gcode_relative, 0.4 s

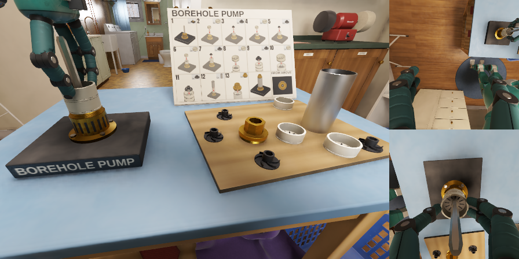R 497 149 131, 0 1 -100, 100 0 0, 45, tips 0 -32 145, 12 31 147, -12 30 146. L 342 509 492, 0 0 -100, 0 -100 0, 126, tips 0 75 145, 12 -74 147, -12 -74 147. Base. Head -8 31. Camera 190 -12 208, 85 -11 -52, -13 -99 0

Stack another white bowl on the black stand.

T1 G91 G1 X0.0 Y0.0 Z0.0 A0.0 B0.0 C0.0 S57.0
T1 M100 (thumb) 0.0 -17.9 3.1
T1 M100 (index) 0.0 16.3 2.0
T1 M100 (middle) 0.0 16.3 1.9
